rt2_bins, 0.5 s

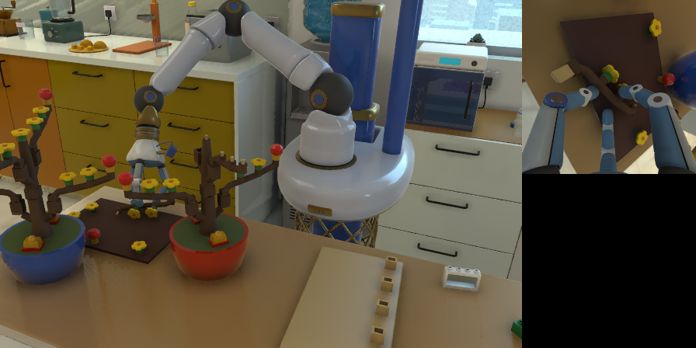R 373 -358 36, 50 21 -84, 66 -72 22, 38, tips 0 -26 146, 22 13 147, -27 13 148. Base. Camera 1198 289 585, -84 -35 -42, -39 92 1

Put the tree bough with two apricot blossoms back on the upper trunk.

0 123 128 134 125 133 128 191 128 128 128 128 128 128 131 128 128 128 128 128
